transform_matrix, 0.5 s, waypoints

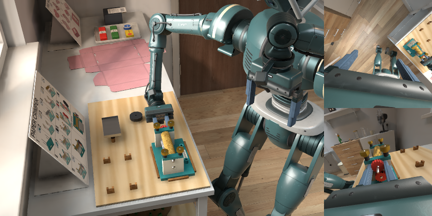R 325 -289 82, 51 86 -8, 86 -51 0, 32. L 403 216 479, 0 0 -100, 0 -100 0, 110. Base. Camera 1102 658 1065, -51 -63 -58, -75 65 -4
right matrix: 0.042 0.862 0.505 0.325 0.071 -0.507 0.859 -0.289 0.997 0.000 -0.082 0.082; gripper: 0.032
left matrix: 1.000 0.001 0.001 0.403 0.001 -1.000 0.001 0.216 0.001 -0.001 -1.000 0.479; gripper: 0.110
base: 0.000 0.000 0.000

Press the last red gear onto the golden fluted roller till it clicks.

right matrix: 0.042 0.862 0.505 0.326 0.070 -0.507 0.859 -0.288 0.997 -0.001 -0.082 0.082; gripper: 0.021
left matrix: 1.000 0.001 0.000 0.405 0.001 -1.000 -0.001 0.217 0.000 0.001 -1.000 0.478
base: 0.000 0.001 0.002
